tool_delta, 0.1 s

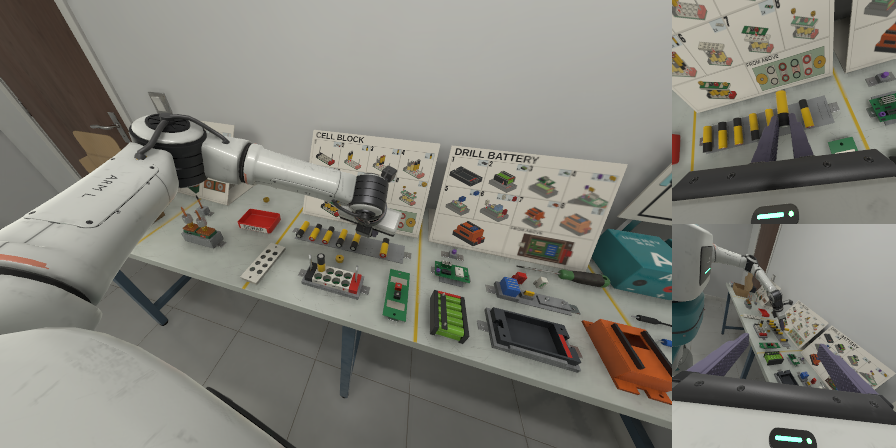R 426 177 -34, -58 21 79, 74 -26 62, 128. L 96 419 473, 16 81 57, 91 10 -39, 20. Base. Head 27 40. Camera 516, 0 64 77, 100 0 0

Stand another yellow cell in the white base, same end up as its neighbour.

R500500500 L508496484507502529480 E499500
